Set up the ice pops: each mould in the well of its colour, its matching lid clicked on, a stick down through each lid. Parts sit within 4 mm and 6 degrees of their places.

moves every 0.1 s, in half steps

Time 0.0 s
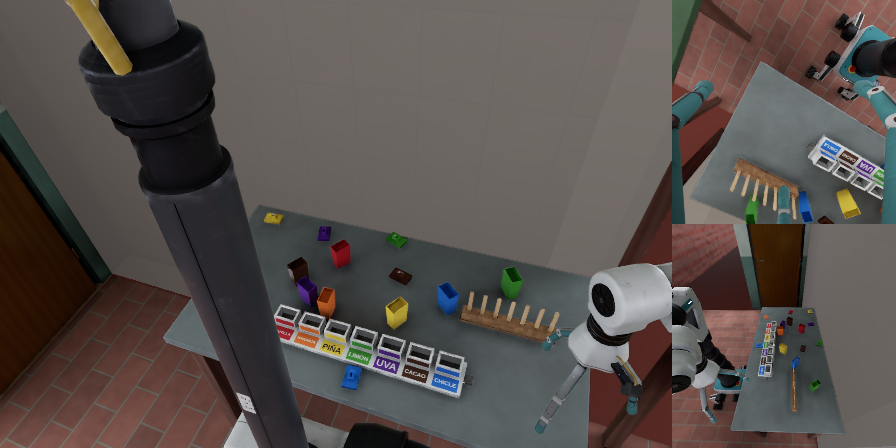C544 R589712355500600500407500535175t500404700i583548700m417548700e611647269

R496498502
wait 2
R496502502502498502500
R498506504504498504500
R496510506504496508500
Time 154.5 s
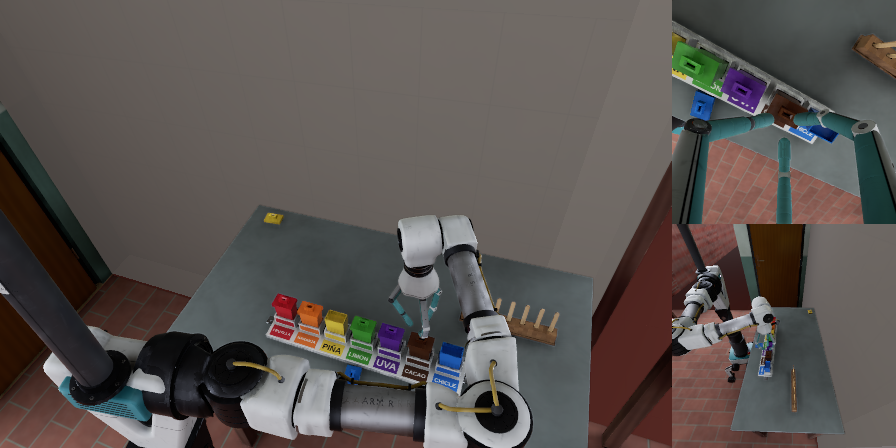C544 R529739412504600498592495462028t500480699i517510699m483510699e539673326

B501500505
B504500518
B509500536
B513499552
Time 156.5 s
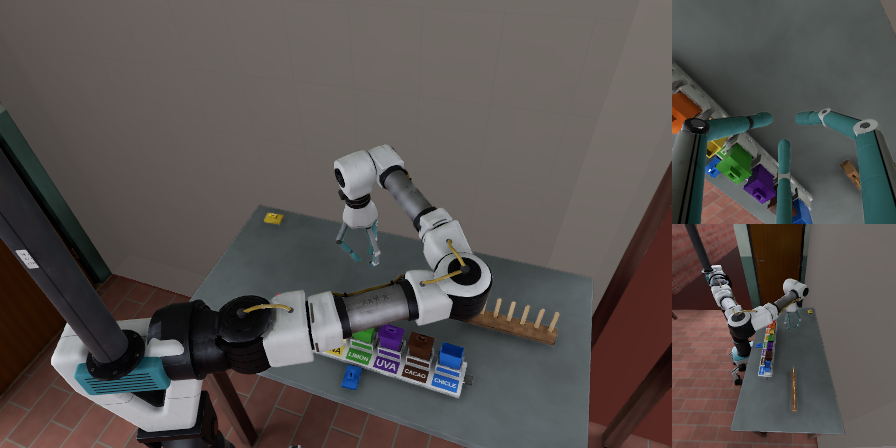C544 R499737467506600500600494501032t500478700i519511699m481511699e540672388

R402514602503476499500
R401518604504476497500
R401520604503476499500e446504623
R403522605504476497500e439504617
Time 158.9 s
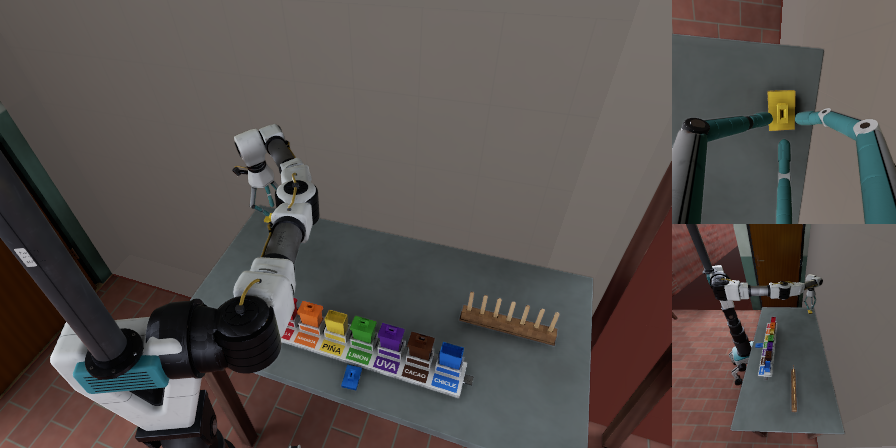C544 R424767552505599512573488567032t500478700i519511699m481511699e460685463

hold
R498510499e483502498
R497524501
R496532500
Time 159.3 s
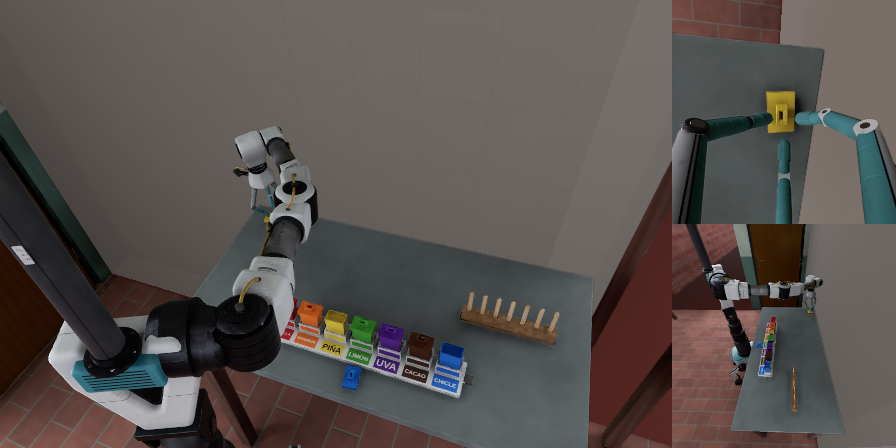C544 R424769552505599512573488567032t500478700i519511699m481511699e460685463

R496534498
R497528496500500500500
R499516497
hold
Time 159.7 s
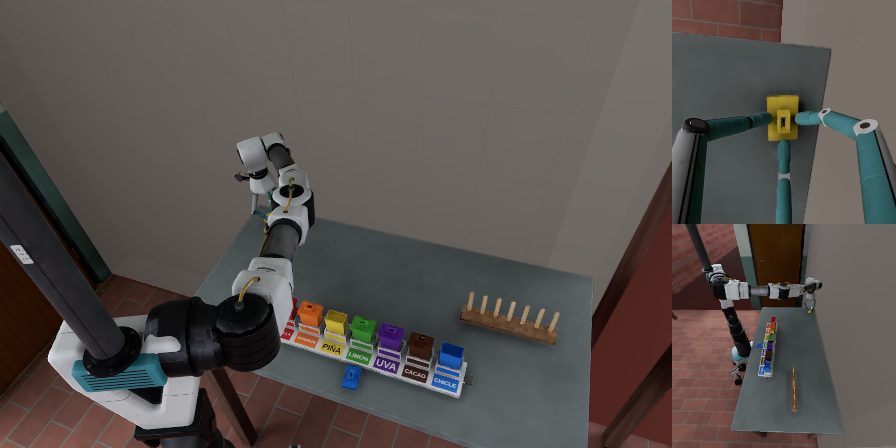C544 R424774552505599512573488567032t500478700i519511699m481511699e458687463

hold
hold
R499498497t500503500i498499500m502498500
Rt500508500i493496500m507495500
Rt500502500i498499500m502499500
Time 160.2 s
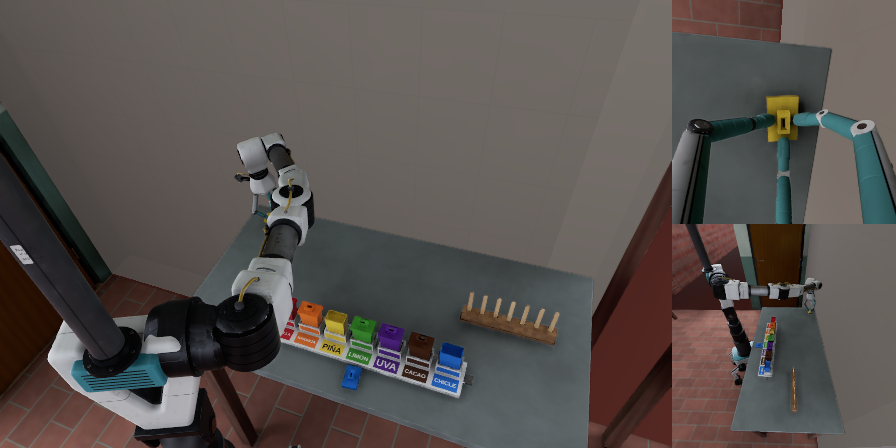C544 R424774552505599512573488567021t500483700i515509699m485508700e457688463

Rt500506498i492496498m508496498
Rt500504500i497498500m503498500
Rm503498501
Rt500499500i499499500m501500500
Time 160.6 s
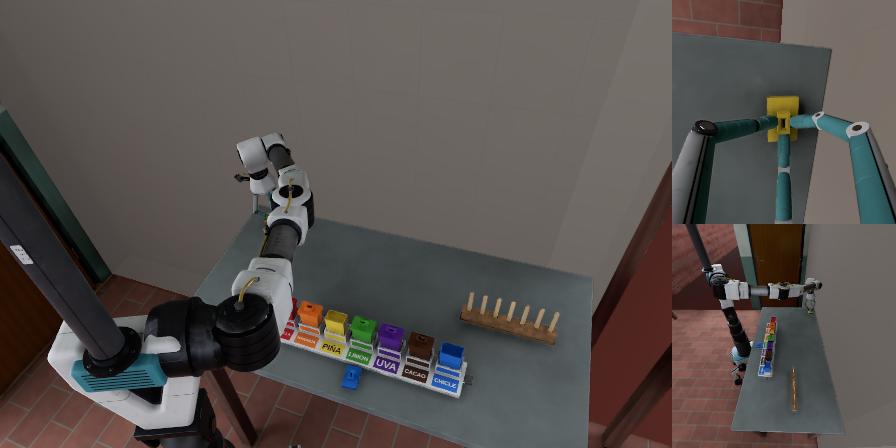C544 R424774552505599512573488567015t500486700i512508699m488507700e457688463

Rt500504498i493495497m507496497
Rt500509496i487492494m513493494
Rt500510496i487492494m513493494
R498494495m511493495
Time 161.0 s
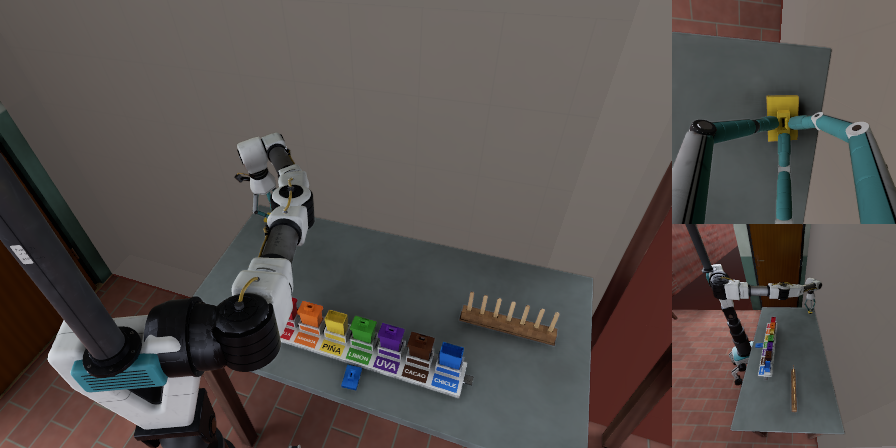C544 R424774552505599512573488567011t500487698i510506698m491506698e457688463

R498482495
R498466495
R497434494m511494496
R495406488
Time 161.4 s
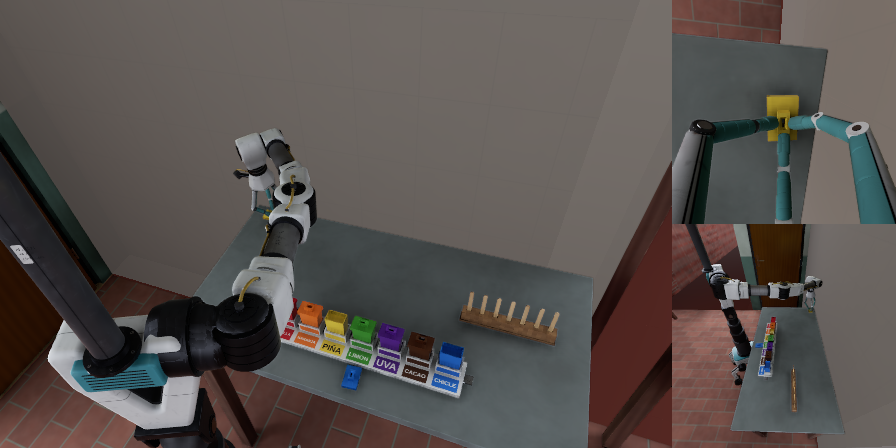C544 R423768552505599512573488567011t500487698i510506698m491505698e459686463

R490380477
R485370463
R481372450
R478386446
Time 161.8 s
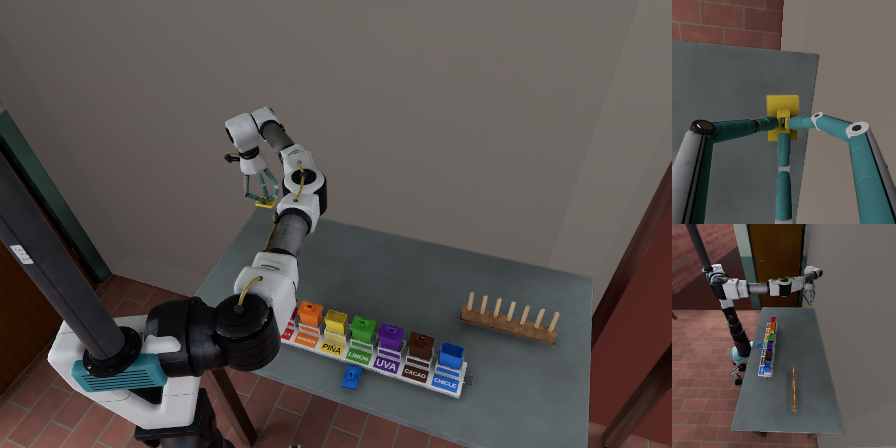C544 R421748547505599513573488567011t500487698i510506698m491505698e466676462

R481414454
R487444469
R491470482
hold
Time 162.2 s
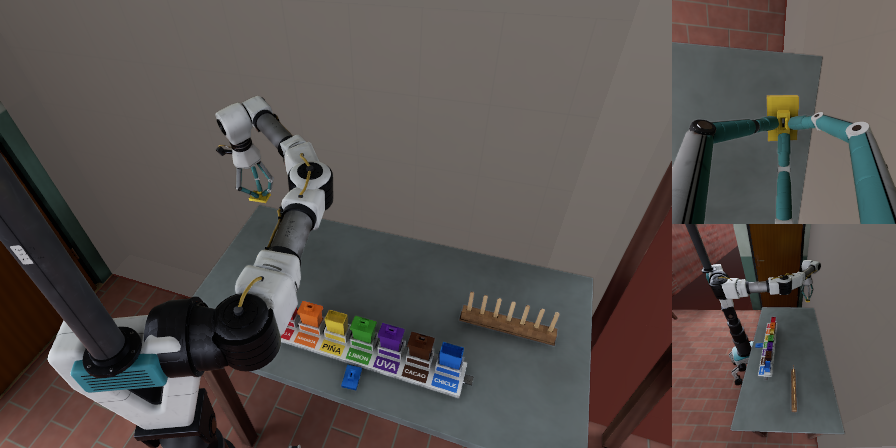C544 R419739542505599513573488567011t500487698i510506698m491505698e470671461

Ri489491495
hold
hold
R499498497
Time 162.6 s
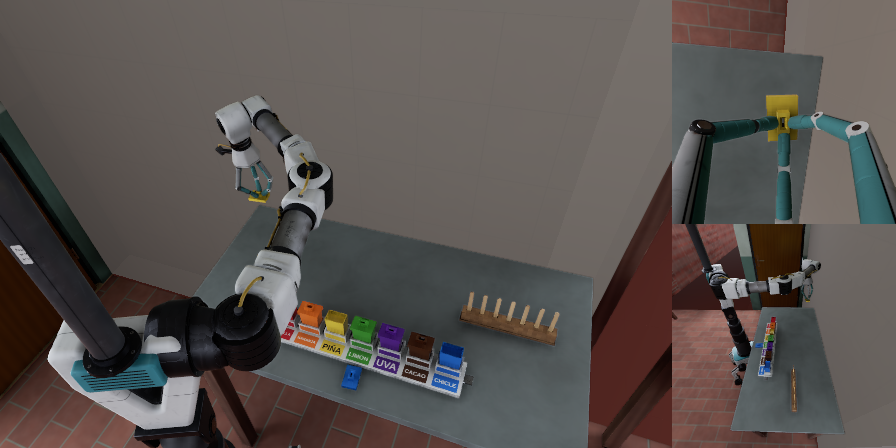C544 R419739542505599512573488567011t500487698i511506698m491505698e470671461

B496497500
B487491500
B476483500
B467476500
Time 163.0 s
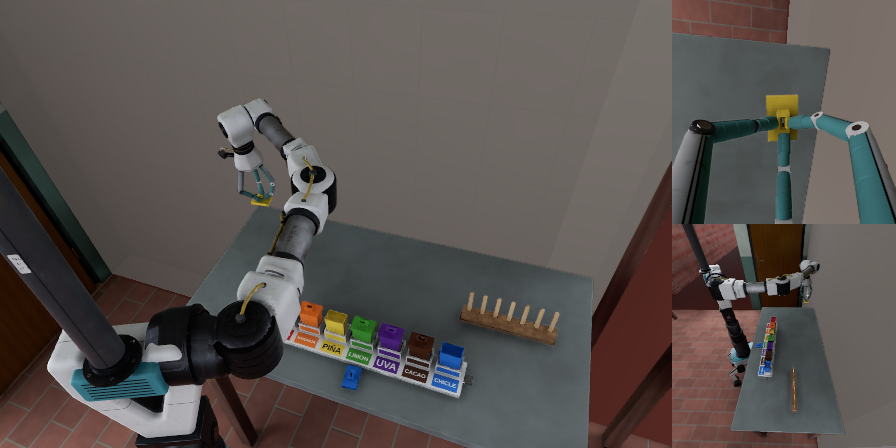C544 R423739536505599512573488567011t500487698i511506698m491505698e474671457

B459470500
B453465500
B448462500
B445461500
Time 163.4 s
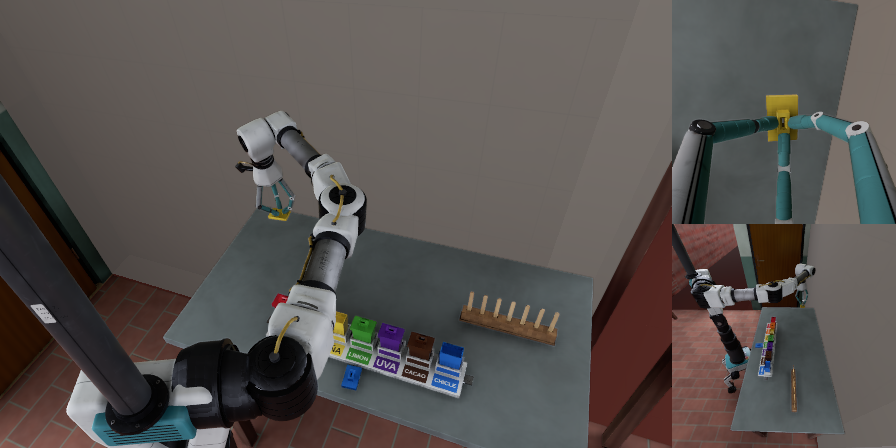C544 R440739517505599512573488567011t500487698i511506698m491505698e489671439

B443460500
B444461500
B447463500
B452466500
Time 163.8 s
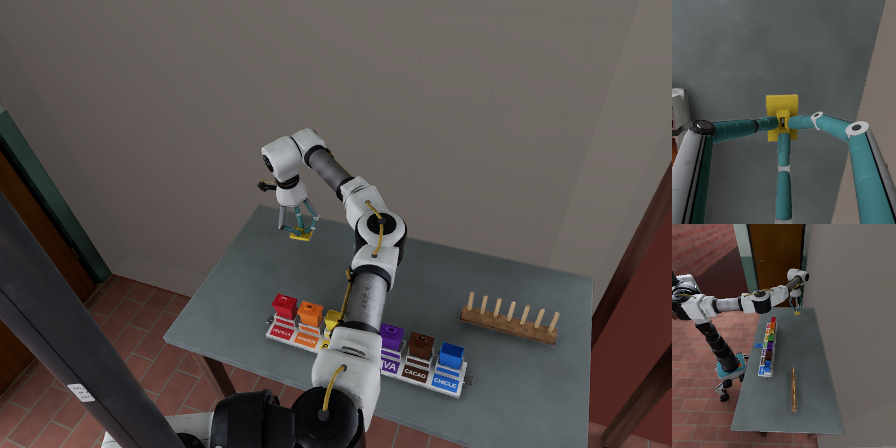C544 R458739495504599512573488567011t500487698i511506698m491505698e506671417

B458470500
B466475500
B475482500
B484488500
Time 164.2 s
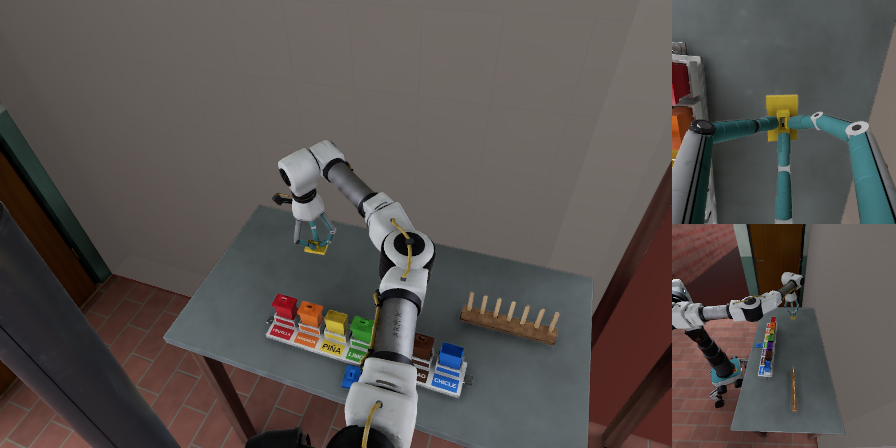C544 R468739482504599512573488567011t500487698i511506698m491505698e517671403

hold
hold
hold
hold
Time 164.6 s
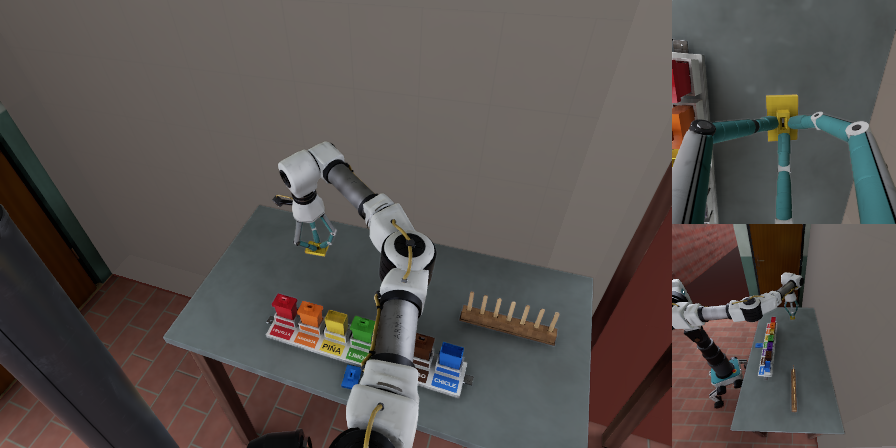C544 R467739482505599512573488567011t500487698i511506698m491505698e517671401

Rm510493496
hold
hold
hold
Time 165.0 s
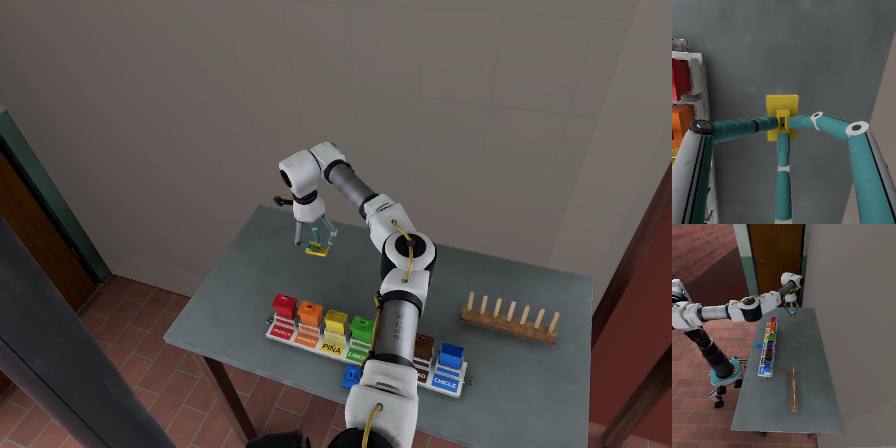C544 R468739482505599512573488567011t500486698i511506698m491505698e518671401

hold
R497494496
R500484491
R502472483
R508472454500502500500
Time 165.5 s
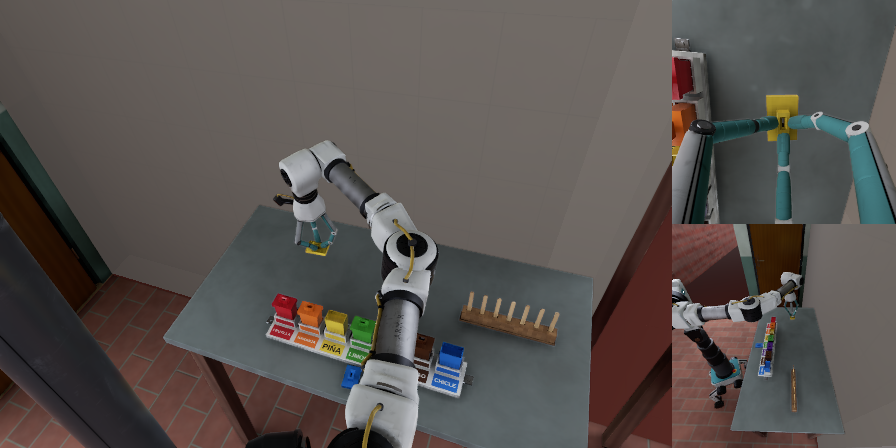C544 R468738481505599512573488567011t500486698i511506698m491505698e520670401

R514480424500504500500
R522492397500506500500
R528500380500506500500
R529508371498506499500
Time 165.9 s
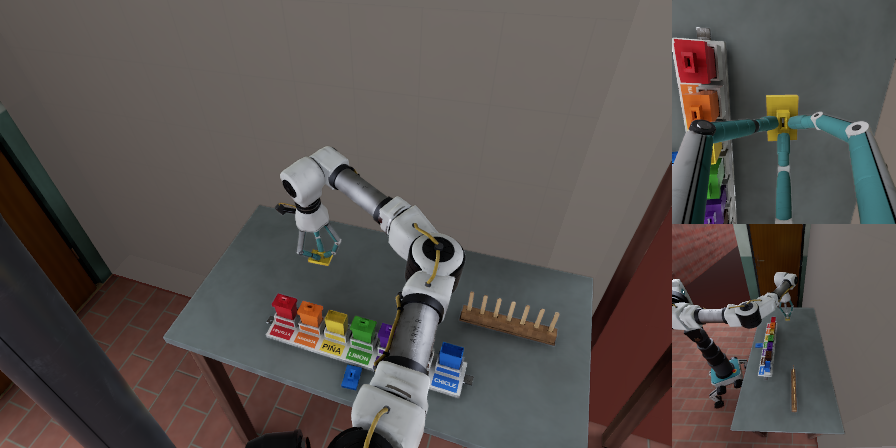C544 R471736467505599513575488565011t500486698i511506698m491505698e532669396

R528514368
R527520370498506499500
R527526374
R523530386497506501500
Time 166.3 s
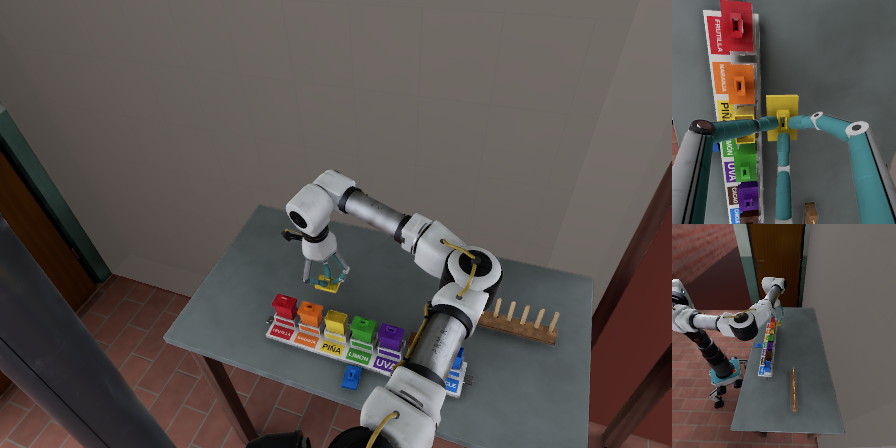C544 R476739446506599513577487563011t500486698i511506698m491505698e547672389

R518534404
R513538430497506501500
R508536454
R501524476498504499500
